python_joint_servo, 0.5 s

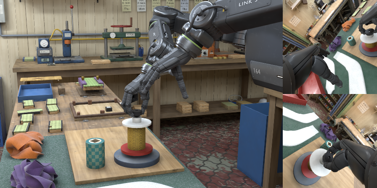R joints 104 36 -114 112 56 -61 83, 533 -87 164, 0 0 -100, 99 12 0, 24, tips 12 22 104, 21 60 105, 5 58 105, -8 34 49, -18 33 44. L joints 125 45 -122 113 81 -50 53, 534 135 267, 0 0 -100, -94 34 0, 81, tips 13 10 103, 18 -89 104, 3 -90 105, -11 -90 102, -24 -88 86. Torso joints 721. Base. Camera 852 909 459, -31 -92 -22, -95 32 0
right.servo_j([1.821, 0.623, -1.994, 1.962, 0.978, -1.065, 1.454])
right.gripper.move(0.024)
right.move_thumb(0.012, 0.022, 0.104)
right.move_index(0.021, 0.060, 0.105)
right.move_middle(0.005, 0.058, 0.105)
right.move_ring(-0.008, 0.034, 0.049)
right.move_little(-0.018, 0.033, 0.044)
left.servo_j([2.188, 0.781, -2.129, 1.966, 1.417, -0.865, 0.918])
left.gripper.move(0.081)
left.move_thumb(0.013, 0.010, 0.103)
left.move_index(0.018, -0.089, 0.104)
left.move_middle(0.003, -0.090, 0.105)
left.move_ring(-0.011, -0.090, 0.102)
left.move_little(-0.024, -0.088, 0.086)
torso.move(0.721)
base.move(0.000, 0.000, 0.000)

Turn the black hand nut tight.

right.servo_j([1.974, 0.318, -2.173, 1.838, 1.229, -1.341, 2.154])
right.gripper.move(0.011)
right.move_thumb(0.014, 0.027, 0.103)
right.move_index(0.020, 0.056, 0.105)
right.move_middle(0.005, 0.056, 0.105)
right.move_ring(-0.008, 0.035, 0.048)
right.move_little(-0.017, 0.033, 0.043)
left.servo_j([2.189, 0.780, -2.127, 1.962, 1.422, -0.866, 0.914])
torso.move(0.719)
